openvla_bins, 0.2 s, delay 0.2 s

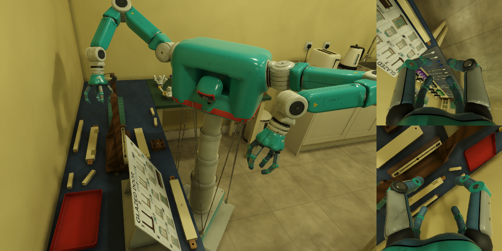R -424 -118 1071, 0 97 24, -86 12 -49, 80, tips 0 -47 123, 46 0 123, 0 47 123, -47 0 123. L 220 126 709, -34 87 35, 76 3 65, 42, tips 0 27 123, 27 0 123, 0 -28 123, -28 0 123. Base. Camera 1585, 7 -83 -55

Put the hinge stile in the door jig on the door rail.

105 147 149 140 108 124 164 128 128 128 128 128 128 128 128 128 128 128 128 128 128 128 128 128 128 84 128 128 128 128 128 128 128 128 128 128 128 128 128 128 128
